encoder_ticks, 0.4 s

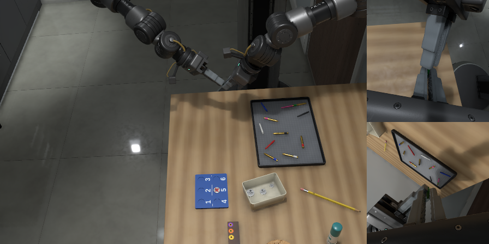R joints 89 45 -105 109 -22 10 -163, 534 -93 151, 14 81 -57, -61 -39 -70, 10. L joints 98 10 -108 86 -40 21 -105, 538 -66 143, -10 -57 -82, -98 18 0, 4. Torso joints 689. Camera 1509 87 1106, -62 -21 -75, -20 97 -10
3059,2561,850,3288,1797,2165,196,10,3161,2164,818,3030,1598,2285,852,4,689

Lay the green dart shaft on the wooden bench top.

3067,2574,851,3296,1790,2173,197,18,3156,2175,813,3032,1601,2285,842,0,689
